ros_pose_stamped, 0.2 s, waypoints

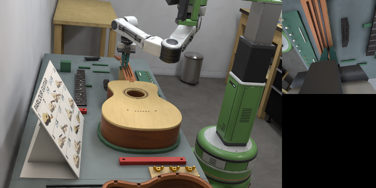R 668 34 988, 0 0 -100, 100 1 0, 10. Base. Camera 942 1784 1624, -20 -89 -41, -98 16 12
pose: {position: {x: 0.6678, y: 0.0343, z: 0.9879}, orientation: {x: -0.703, y: -0.711, z: 0.001, w: 0.000}}
gripper: {position: 0.0096}
base: {forward: 0.0000, left: 0.0000, turn_left: 0.000}

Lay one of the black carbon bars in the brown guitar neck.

pose: {position: {x: 0.6672, y: 0.0336, z: 1.0056}, orientation: {x: -0.703, y: -0.711, z: 0.000, w: 0.001}}
gripper: {position: 0.0098}
